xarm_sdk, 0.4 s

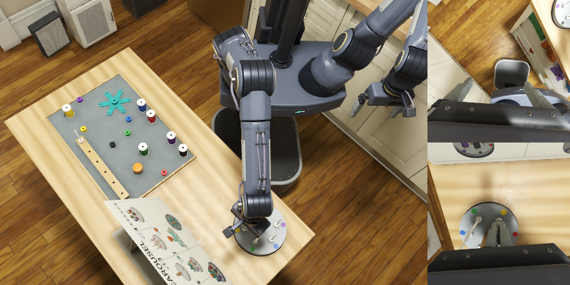R 599 -160 77, 0 0 -100, -72 -69 0, 4. L 319 205 294, 0 0 -100, 0 -100 0, 110. Base. Camera 874 -314 1185, -45 5 -89, 1 100 5
right.set_servo_cartesian([598.5, -159.5, 77.3, -179.9, 0.2, -46.3])
right.set_gripper_position(35)
left.set_servo_cartesian([318.6, 205.4, 294.1, 180.0, -0.1, -0.1])
left.set_gripper_position(850)
base.move(0.0, 0.0, 0.0)

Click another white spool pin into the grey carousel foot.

right.set_servo_cartesian([597.7, -159.9, 61.2, -180.1, 0.2, -46.3])
right.set_gripper_position(3)
left.set_servo_cartesian([318.7, 205.2, 294.0, 180.0, -0.1, -0.1])
